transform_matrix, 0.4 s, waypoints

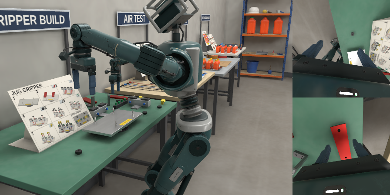R 447 -607 53, 0 2 -100, -33 -94 -2, 70. L 381 383 316, 0 0 -100, 71 -71 0, 110. Base. Camera 65 1425 578, 7 -96 -27, -100 -8 0
right matrix: 0.945 -0.328 -0.003 0.447 -0.328 -0.944 0.021 -0.607 -0.009 -0.019 -1.000 0.053; gripper: 0.070
left matrix: 0.707 0.707 0.001 0.381 0.707 -0.707 -0.003 0.383 -0.001 0.003 -1.000 0.316; gripper: 0.110
base: 0.000 0.000 0.000

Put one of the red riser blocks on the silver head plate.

right matrix: 0.943 -0.333 0.000 0.440 -0.332 -0.943 0.020 -0.606 -0.007 -0.019 -1.000 0.014
